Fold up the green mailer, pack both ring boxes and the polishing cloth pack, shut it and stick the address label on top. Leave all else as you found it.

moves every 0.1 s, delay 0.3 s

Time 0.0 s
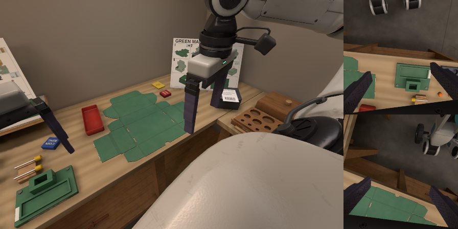C541 R518567327500600500437500423128e592511322 L425570288500600500437500422128e399517219 E449541

hold
R500497500 L500497500
R500491500e500491500 L500491500e500491500
R500483500e500482500 L500483500e500482500
R500477500e500478500 L500477500e500478500
R500474500e499478500 L500474500e501477500
R500478500e500479500 L500478500e501479500
R500481500e500480500 L500481500e500481500
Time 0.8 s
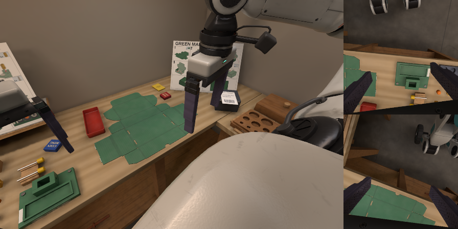C541 R518566327500600500437500423128e592512322 L425570288500600500437500422128e399517219 E449541

R500484500e500482500 L500484500e499482500
R500490500e501486501 L500490500e499487500
hold
hold
hold
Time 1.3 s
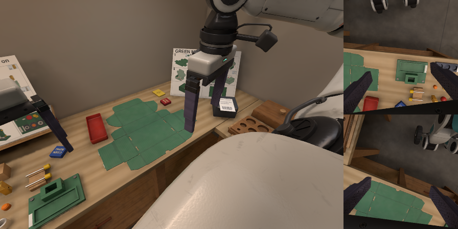C541 R518566327500600500437500423128e592511321 L425569288500600500437500422128e399516219 E449541

hold
hold
R500500500 B500500494
B500500482
B500500472
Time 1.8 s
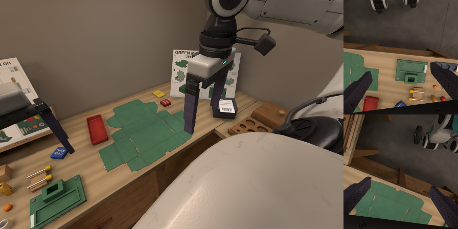C541 R518567327500600500437500423128e592511322 L425571288500600500437500422128e399517219 E449541

R501500500 L501500501 B500500473
B500500485
L499500499 B500500496
L499500499 B500500499
B500500497
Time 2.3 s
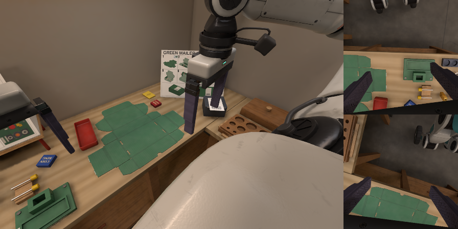C541 R518567327500600500437500423128e592511322 L425570288500600500437500422128e399517219 E449541

B500500495
B500500494
B500500492
B500500491
B500500490
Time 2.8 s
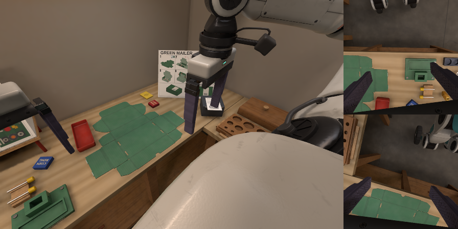C541 R518567327500600500437500423128e592511322 L425570288500600500437500422128e399517219 E449541

B500500488
B500500487
B500500486
B500500486
B500500485
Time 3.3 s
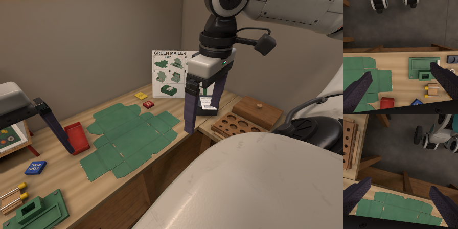C541 R518567327500600500437500423128e592511322 L426571288500600500437500422128e399517219 E449541

B500500484
B500500483
B500500483
B500500483
B500500483
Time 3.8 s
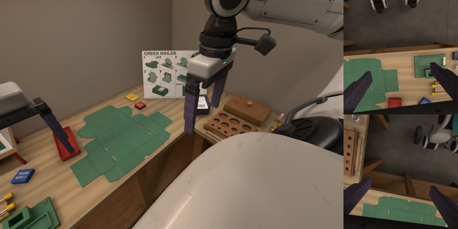C541 R518567327500600500437500423128e592511322 L426571288500600500437500422128e399517219 E449541

B500500483
B500500483
B500500483
B500500484
B500500484
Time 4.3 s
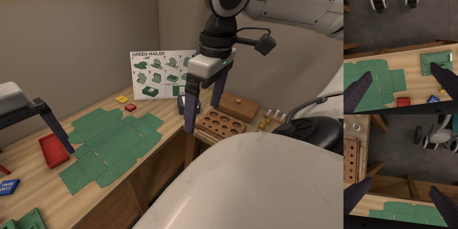C541 R518567327500600500437500423128e592511322 L426570288500600500437500422128e399517218 E449541

B500500485
B500500486
B500500486
B500500487
B500500488
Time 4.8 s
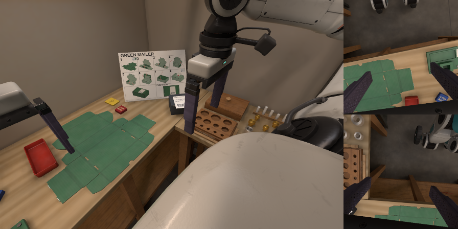C541 R518567327500600500437500423128e592511322 L426570288500600500437500422128e399517219 E449541

B500500490
B500500491
B500500492
B500500494
B500500495
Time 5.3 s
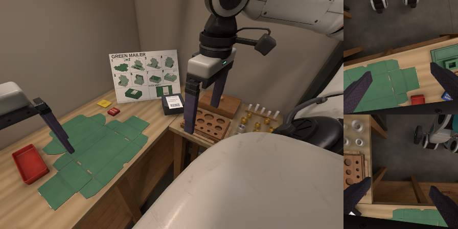C541 R518567327500600500437500423128e592511322 L426570288500600500437500422128e399517219 E449541

hold
B500500498
hold
hold
hold
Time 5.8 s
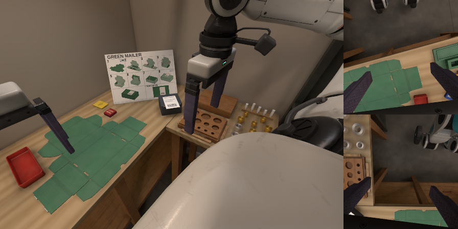C541 R518567327500600500437500423128e592511322 L426570288500600500437500422128e399517219 E449541

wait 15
R482510499493500505460
R464519498487500510460
R458523498484500512460
R459522497485500512460
R465518497488500511460e488526515
R472514498490500509460e493508507
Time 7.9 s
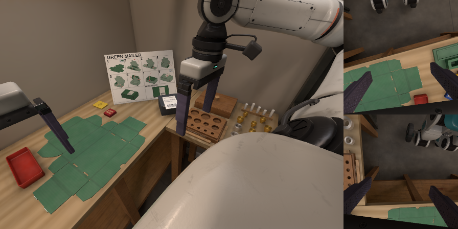C540 R510571327493599490437488423116e589516327 L426570288500600500437500422128e399517219 E449541

R475511499492500507500e492494505
R472513499491501508500e488485505
R467517498488501510500
R464518503490500509500
R463519515500500501500
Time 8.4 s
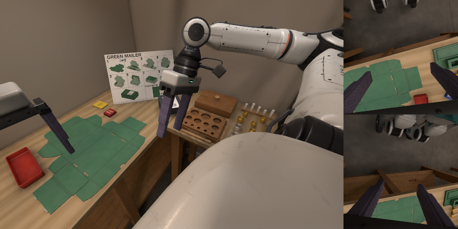C541 R493581325476591467442459429061e583525334 L425571288500600500437500422128e399517219 E449541

R462520525510500494500
R461520528513499492500
R462520528514499492500
R463520529514499491500
R467517525512499492500e446498500
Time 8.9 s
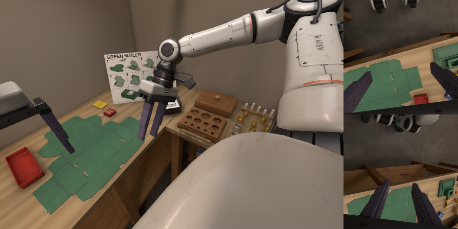C541 R474592331472588462444452432048e562507340 L426570288500600500437500422128e399517219 E449541

R481509514508500496500e474503501
R495501505503500500500e495500500
Re502498499
R500499500
B500500498
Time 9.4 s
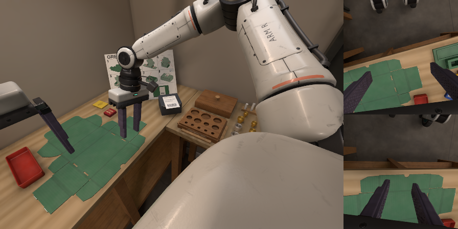C541 R457601343486597480440476423048e532503341 L426571288500600500437500422128e399517219 E449541

R500500500 B500500489
B500500473
R501500501 L501500501 B500500457
R502500501 B500500445
L501500501 B500500437
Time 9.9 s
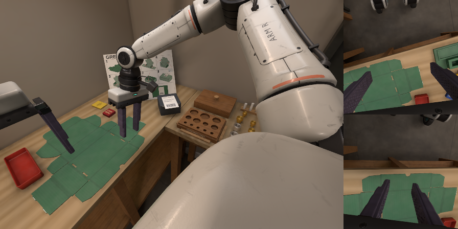C541 R457601343485597481441476423048e532502341 L426570288500600500437500422128e399517219 E449541

B500500434
B500500436
R500500500 B500500443
B500500454
R499500500 B500500468
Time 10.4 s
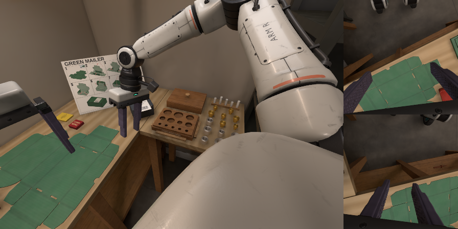C541 R457601343485597481441475423048e533502341 L426570288500600500437500422128e399517219 E449541

B500500484
R498500499 L499500499 B505500493
B516500490
B530500480
R500502502 B543499470
